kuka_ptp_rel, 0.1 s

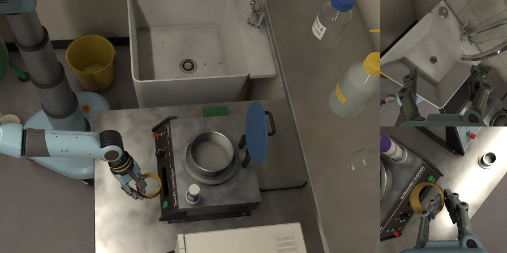R joints -18 59 91 37 -57 -117, 358 -628 142, 29 -31 -91, -79 -61 -4, 5. L joints 30 0 90 0 -95 -136, 601 241 276, 41 0 -91, 64 -71 29, 104. Torso joints 736. Camera 390 -1029 1378, 11 44 -89, 99 -11 6

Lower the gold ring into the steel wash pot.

R: PTP_REL {A1 4.01, A2 -1.67, A3 0.06, A4 -0.62, A5 -3.36, A6 -3.17}
R: GRIP(0.0)
